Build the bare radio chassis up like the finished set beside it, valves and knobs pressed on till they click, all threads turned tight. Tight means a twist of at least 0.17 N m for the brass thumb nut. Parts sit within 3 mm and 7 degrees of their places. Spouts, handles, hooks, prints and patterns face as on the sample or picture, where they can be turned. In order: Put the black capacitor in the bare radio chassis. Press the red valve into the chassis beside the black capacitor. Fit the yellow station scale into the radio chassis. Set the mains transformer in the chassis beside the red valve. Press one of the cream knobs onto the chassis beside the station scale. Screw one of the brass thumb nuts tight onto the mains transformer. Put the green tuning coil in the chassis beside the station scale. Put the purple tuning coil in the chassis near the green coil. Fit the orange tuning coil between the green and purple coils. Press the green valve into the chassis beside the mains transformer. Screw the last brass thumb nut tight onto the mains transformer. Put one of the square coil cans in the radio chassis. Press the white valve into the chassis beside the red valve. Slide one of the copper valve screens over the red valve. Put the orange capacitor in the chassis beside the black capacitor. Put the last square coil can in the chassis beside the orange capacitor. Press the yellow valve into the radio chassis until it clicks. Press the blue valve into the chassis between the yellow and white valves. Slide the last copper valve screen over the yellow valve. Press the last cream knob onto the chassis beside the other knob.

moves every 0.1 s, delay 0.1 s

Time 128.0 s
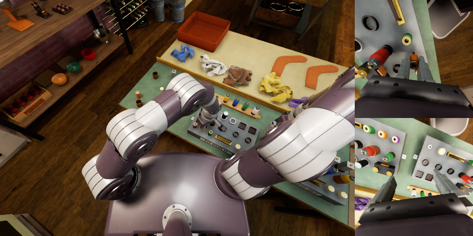C562 R612661313500600500400500500094e579546288 L536693333500600500414500449022e504581307 E500562

L498512499
L499515499
L499516499
L499515499
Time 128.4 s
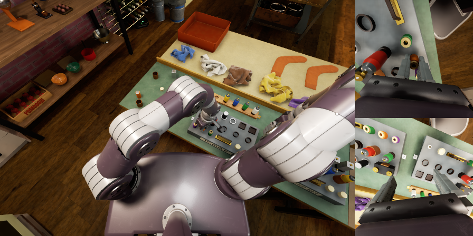C562 R612661313500600500400500500094e580547288 L536697334500600500414500449022e506585309 E500562

L499513499
L499511499
hold
hold
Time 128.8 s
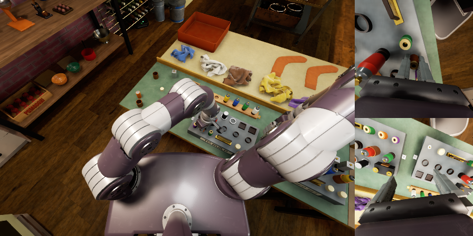C562 R612661313500600500400500500094e581547289 L537699334500600500414500449022e507586310 E500562

hold
L499505499
L499500499499500500512
L499499499
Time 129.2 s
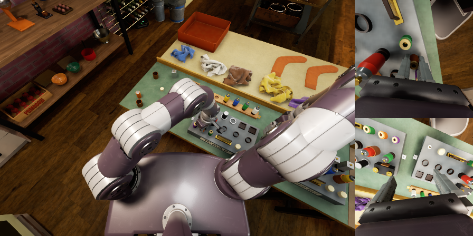C562 R612661313500600500400500500094e580547288 L537699334500600500414500449022e506585309 E500562

hold
hold
L498498498
hold
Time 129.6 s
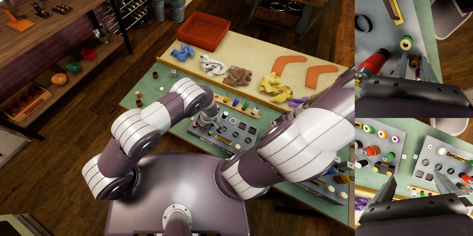C562 R612661313500600500400500500094e579546288 L536699333500600500414499449034e506585308 E500562

hold
hold
R499503508500499500460 L499489499
R498507518500498500460 L499478500
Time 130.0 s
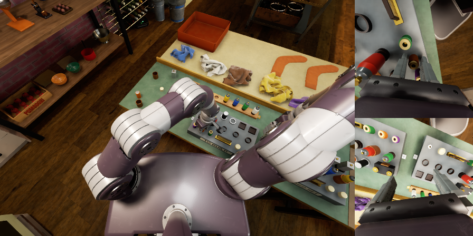C562 R612661313500600500400500500094e580547289 L536698333500600499414499449034e505584308 E500562

R497511528500496500468 L496471501500501500500
R497514535501495500500 L490470503
R497517541501495500500 L481476507500502500500
R497518545501495499500 L471484511500503500500
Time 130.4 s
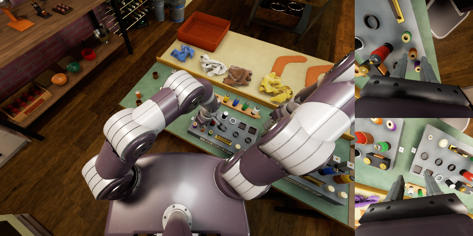C562 R611667327500600499400500494050e582554300 L533686335500600500413500450034e500574307 E500562

R497518546501495499500 L461489515500503501500
R497518545501494500500 L453492517500504501500
R497519545501494500500 L450492517500505500500
R497519545501494500500 L449492516500505500500
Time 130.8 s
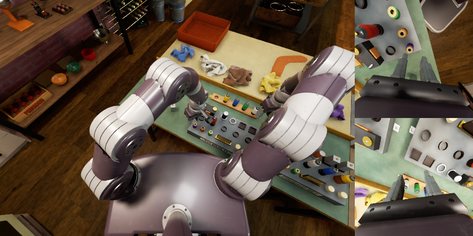C562 R610675347500600499401500485050e583566313 L516682341500600500411500455034e489568311 E500562

R497518545501494500500 L448493514500505501500
R498518544501495500500 L447493512500505501500
R498516540502495499500 L446492509501505501500
R498513534502496499500 L446492506501505501500
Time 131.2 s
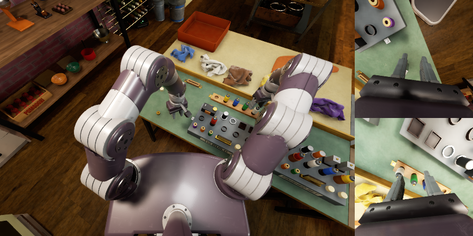C562 R609684366500600499403499477050e583580324 L494679347501600500408501462034e475563314 E500562

R498508524501497500500 L445492503500505501500
R499505515501498500500 L445493501500504501500
R499502508 L445493499500504501500
L446492496500505501500
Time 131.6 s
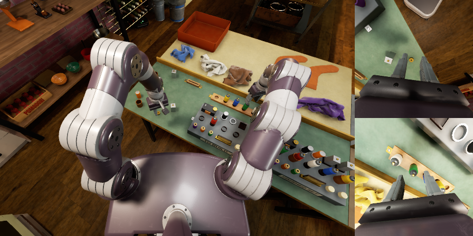C562 R609688376500600499404500473050e583588328 L471676349501600500405501468034e461559314 E500562

L446492493500505501500
L446492491500505501500
L446492488500505501500
L447493486500505501500
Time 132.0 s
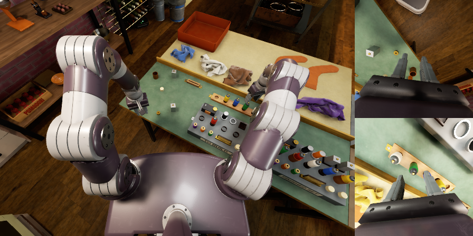C562 R609688376500600500404500473050e583588328 L448672346501600501403501476034e447555310 E500562

L448493483500505501500
L449492480500506501500
L450491478500506501500
L451492476499505501500
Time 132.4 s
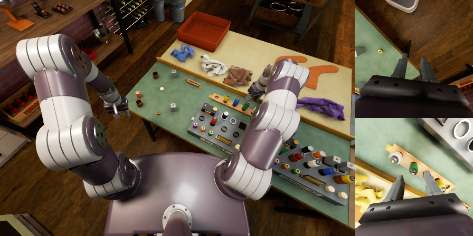C562 R609688376500600500404500473050e583588328 L426669339501600501401501484034e435552304 E500562

L452492473499505502500
L453492471500505502500
R500499499 L455491468500506501500
L458491467499506501500
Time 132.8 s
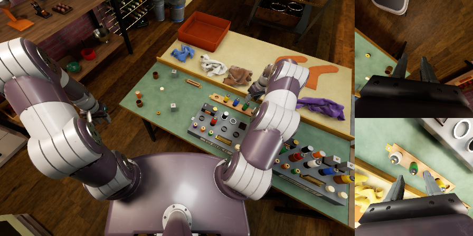C562 R609688376500600500404500473050e583588328 L406666327501600501400501492034e425550295 E500562

L462493469499505501500
L467494473499504501500
L476495480499503501500
L484497486499502501500
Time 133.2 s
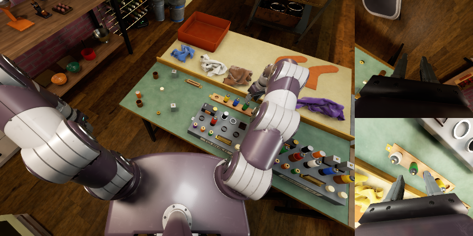C562 R609688376500600500404500473050e583588328 L391663315501600501400501499034e420549289 E500562

L492498492
L497499497
hold
hold
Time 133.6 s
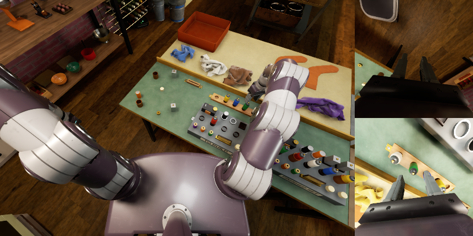C562 R609688376500600500404500473050e583588328 L388662313500600500400500500034e419549288 E500562

hold
hold
R501510499
R501521499501500500500
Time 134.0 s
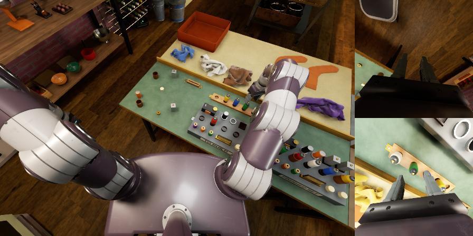C562 R610690376500600500404500473050e584589329 L388662313500600500400500500034e419549288 E500562

R501528499
R500530499
R500525500
R500518499
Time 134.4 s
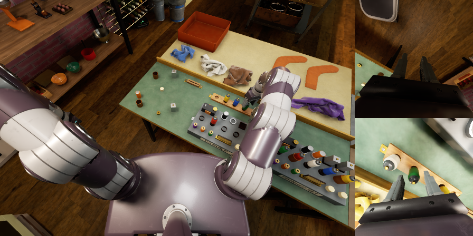C562 R610702376500600500404500473050e584599330 L388662313500600500400500500034e419549288 E500562

R500509499
hold
hold
R499499499500500500460
R500499499500500500460
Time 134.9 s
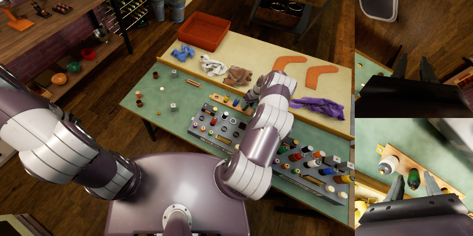C562 R610705376500600500404500473050e585601330 L388662313500600500400500500034e419549288 E500562

R500499499500500500460
R500499499500500500490
R500499499500500500490
R500499499500500500490
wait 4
R500489499
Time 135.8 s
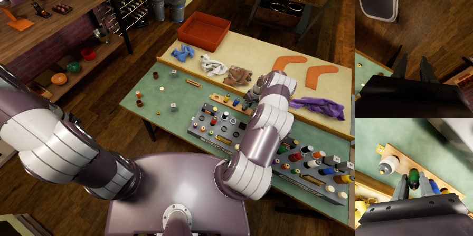C562 R610705376500600500404500473029e585601330 L388662313500600500400500500034e419549288 E500562

R499478498
R493470497500502500500
R486468495500504500500
R475471492500507500500
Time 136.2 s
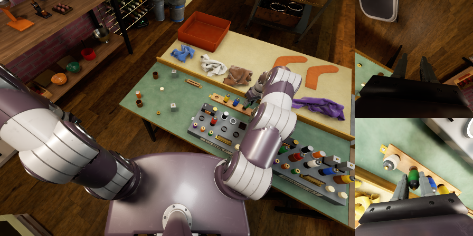C562 R608695376500600501403501475029e582590329 L388662313500600500400500500034e419549288 E500562

R465475488500511501500
R458477486500513501500
R455478485499514501500
R454478485499514501500
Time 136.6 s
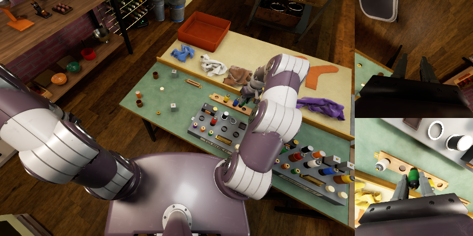C562 R592685371501600501400501491029e572575326 L388662313500600500400500500034e419549288 E500562

R455478485500514501500
R459481486500512501500
R464485488499511501500
R465491488499511501500
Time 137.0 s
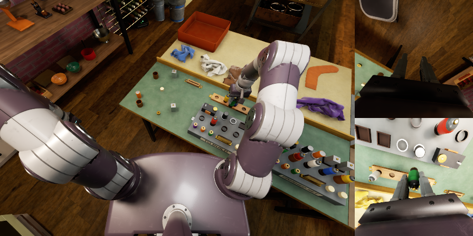C562 R574676365501600501401501511029e562564321 L388662313500600500400500500034e419549288 E500562

R462497487500511501500
R457500486500513501500
R455502485500514501500
R459505486500512501500
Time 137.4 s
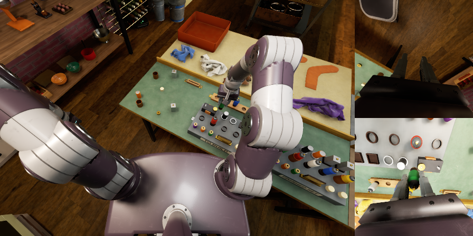C562 R557675359501600501404501529029e551560319 L388662313500600500400500500034e419549288 E500562

R466509489500510502500
R470515489499510502500
R472518490500509501500
R477515492500507500500
